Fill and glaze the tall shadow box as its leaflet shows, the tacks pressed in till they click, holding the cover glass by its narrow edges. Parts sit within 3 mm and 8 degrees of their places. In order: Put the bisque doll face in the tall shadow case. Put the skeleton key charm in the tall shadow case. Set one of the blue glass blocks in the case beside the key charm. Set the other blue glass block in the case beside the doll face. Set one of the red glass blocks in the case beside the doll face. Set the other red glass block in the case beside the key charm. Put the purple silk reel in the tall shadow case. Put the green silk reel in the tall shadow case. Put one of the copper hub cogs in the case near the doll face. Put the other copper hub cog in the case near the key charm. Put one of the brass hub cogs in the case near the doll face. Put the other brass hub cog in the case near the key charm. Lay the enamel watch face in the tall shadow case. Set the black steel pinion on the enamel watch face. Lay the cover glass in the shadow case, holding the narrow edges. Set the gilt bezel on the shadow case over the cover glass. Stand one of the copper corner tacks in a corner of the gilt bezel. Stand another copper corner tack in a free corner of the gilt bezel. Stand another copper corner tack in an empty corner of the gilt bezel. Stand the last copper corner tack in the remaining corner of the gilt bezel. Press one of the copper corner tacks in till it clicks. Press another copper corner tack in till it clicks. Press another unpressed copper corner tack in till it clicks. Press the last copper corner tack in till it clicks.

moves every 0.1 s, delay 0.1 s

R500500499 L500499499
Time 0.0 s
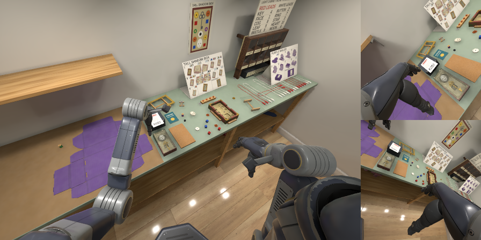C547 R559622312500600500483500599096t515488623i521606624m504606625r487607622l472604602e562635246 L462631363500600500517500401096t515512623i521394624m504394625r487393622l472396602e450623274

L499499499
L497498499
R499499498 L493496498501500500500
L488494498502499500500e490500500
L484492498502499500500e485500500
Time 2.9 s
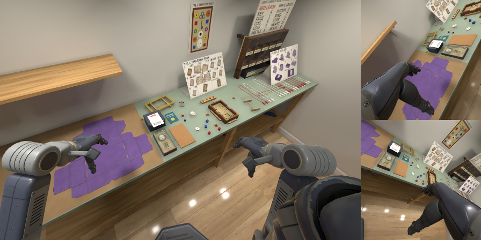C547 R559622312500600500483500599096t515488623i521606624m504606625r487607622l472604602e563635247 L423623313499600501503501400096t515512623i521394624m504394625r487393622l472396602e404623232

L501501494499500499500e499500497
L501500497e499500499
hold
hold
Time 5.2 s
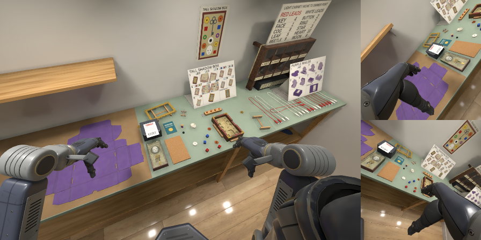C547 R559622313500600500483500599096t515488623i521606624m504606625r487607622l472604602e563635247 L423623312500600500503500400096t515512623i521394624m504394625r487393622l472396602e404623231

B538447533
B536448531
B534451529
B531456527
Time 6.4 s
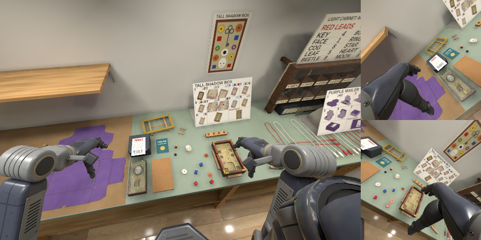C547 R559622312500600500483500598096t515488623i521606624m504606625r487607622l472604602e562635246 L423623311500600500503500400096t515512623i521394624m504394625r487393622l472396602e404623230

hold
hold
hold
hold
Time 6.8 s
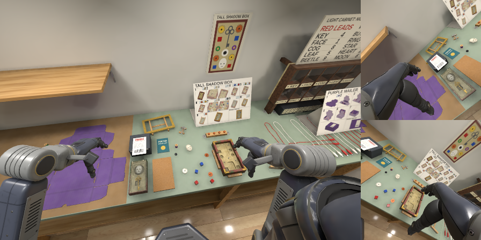C547 R559622313500600500483500599096t515488623i521606624m504606625r487607622l472604602e563635247 L423623312500600500503500400096t515512623i521394624m504394625r487393622l472396602e404623231

hold
hold
hold
R500501499
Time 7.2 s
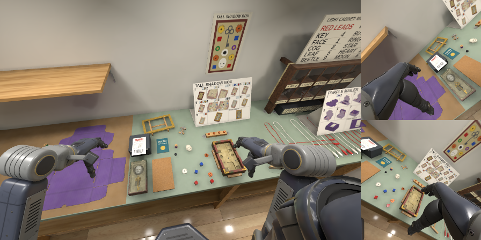C547 R559622312500600500483500599096t515488623i521606624m504606625r487607622l472604602e563635247 L423623312500600500503500400096t515512623i521394624m504394625r487393622l472396602e404623231

R501504499e501504500 L501504500e500504500
R501510499e503510500 L500510499e500511500
R501517499e502517500 L500516499e500517500
R500522499e493521500 L500521499e501521499
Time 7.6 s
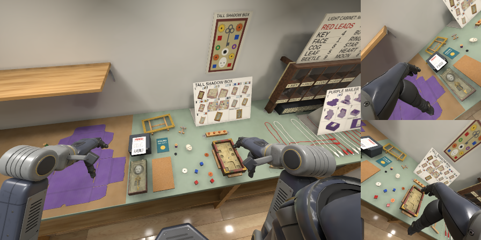C547 R559622312500600500483500598096t515488623i521606624m504606625r487607622l472604602e562636246 L423623312500600500503500400096t515512623i521394624m504394625r487393622l472396602e405624231

R500526499e481523499 L500526499e505524497
R500523499e489522499 L500523499e503522498
R500519499e500520500 L501519499e500520500
R501519498e501519500 L501518499e500519500
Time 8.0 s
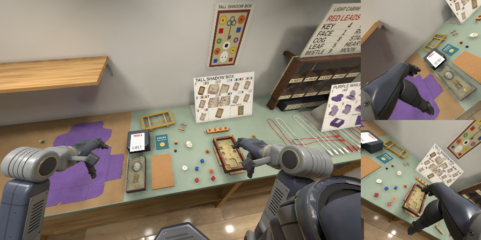C547 R559624313500600500483500599096t515488623i521606624m504606625r487607622l472604602e558636246 L423625312500600500503500400096t515512623i521394624m504394625r487393622l472396602e406624230

R501520498e499520500 L501519499e500520500
R500520499e501520500 L501519499e499520500
R500519499e503520500 L501519499e499520500
R501520499e500520500 L500520499e500520500
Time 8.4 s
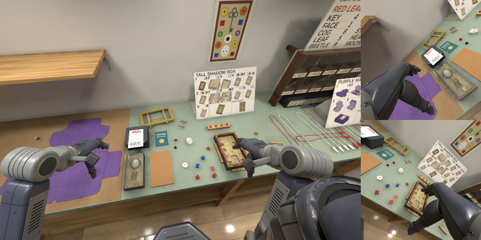C547 R559624312500600500483500599096t515488623i521606624m504606625r487607622l472604602e557637246 L423625312500600500503500400096t515512623i521394624m504394625r487393622l472396602e406625230

R500520499e498520500 L500520499e500520500
R500519499e501520500 L500519499e500520500
R501518499e505519500 L501518499e499519501
R501518499e506519500 L501517499e498518501
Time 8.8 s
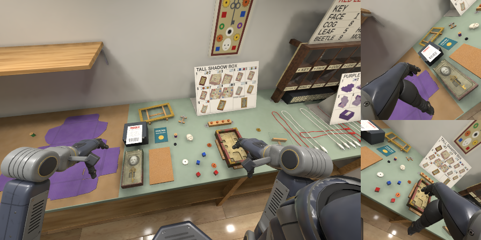C547 R559624312500600500483500599096t515488623i521606624m504606625r487607622l472604602e558636246 L423625312500600500503500400096t515512623i521394624m504394625r487393622l472396602e406624230

R500515499e514518501 L501514499e495517503
R500509499e519513502 L500509499e494512504
Re511505502
hold
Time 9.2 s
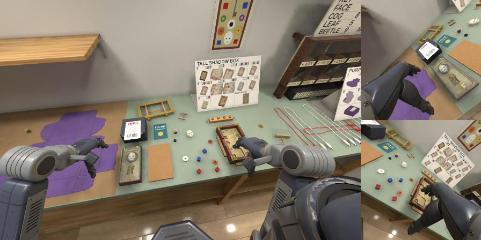C547 R559622312500600500483500599096t515488623i521606624m504606625r487607622l472604602e563635247 L423623312500600500503500400096t515512623i521394624m504394625r487393622l472396602e404623231

hold
hold
hold
Rm500497500
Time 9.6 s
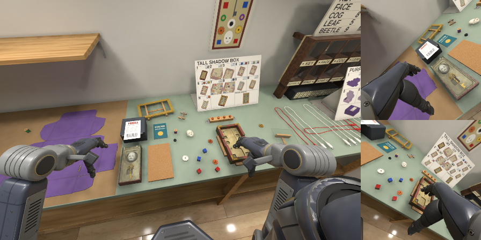C547 R559622312500600500483500599096t515488623i521606624m504606625r487607622l472604602e563635247 L423623312500600500503500400096t515512623i521394624m504394625r487393622l472396602e404623231

Ri498500500m500480498r500487501l500497502
Ri496500500m501453483r500460494l502476507
Ri495500500m502443459r502439468l506444494
Ri496500500m502459454r503448450l507438465
Rm501483466r502474452l505460454
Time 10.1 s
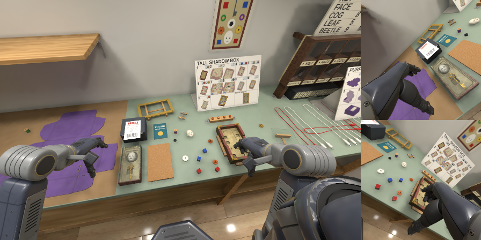C547 R559622312500600500483500599076t515488623i517605624m505552599r488554605l475563606e563635247 L423623312500600500503500400096t515512623i521394624m504394625r487393622l472396602e404623231

Rm501497485r501494473l502489463
Rl500500487
Rt500501500i500495501r500500497l500501494
R499501501500498500500t500510501i500485501
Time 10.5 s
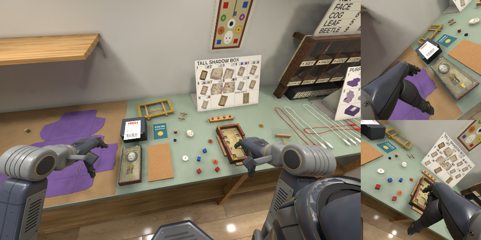C547 R559622312500600500483500599072t515488623i515605624m506544575r490540567l478538562e563635247 L423623312500600500503500400096t515512623i521394624m504394625r487393622l472396602e404623231

R496502505500494500500t500512501i500484501
R492502509500490500500t500515501i500487500
R490503512500487500500t500513500i500487500
R488504514500485501500t500513500i500487500
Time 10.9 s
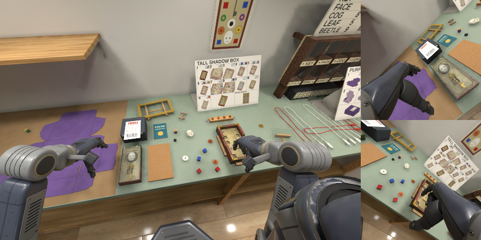C547 R556623317500600500469501595046t515504624i515586625m506544575r490540566l478539560e569634249 L423623312500600500503500400096t515512623i521394624m504394625r487393622l472396602e404623231

R486504516501484501500t500513500i500494500
R485504517501483501500t500505500i500496500
R485505517501482500500t500503500
R486505517501482500500t500502500
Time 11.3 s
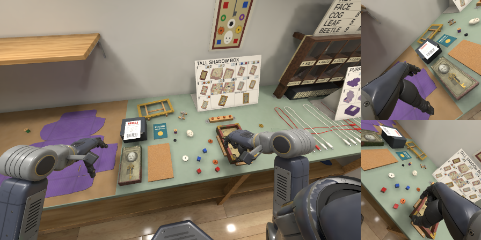C547 R549625324500600500445500584032t515514624i516577625m506544575r490540566l478539560e578631254 L423623312500600500503500400096t515512623i521394624m504394625r487393622l472396602e404623231

R486504517500482501500t500503500
R486504517500483501500t500505500i500494500m500500499
R485504517501483501500t500501500i499500500
R485504517501482501500t500501500
